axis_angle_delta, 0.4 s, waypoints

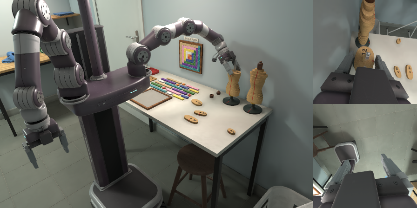R 307 -400 1006, 0 0 -100, 0 -100 0, 94. L 324 713 978, 67 -6 -74, -10 -100 0, 65. Base. Camera 1003 -499 1514, -67 56 -49, 67 74 -6

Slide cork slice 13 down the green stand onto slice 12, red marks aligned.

right position: 0.0 0.0 0.0; rotation: 0.22 -0.98 -0.01 0.1
left position: -3.6 0.0 2.9
base: 0.0 0.0 0.0
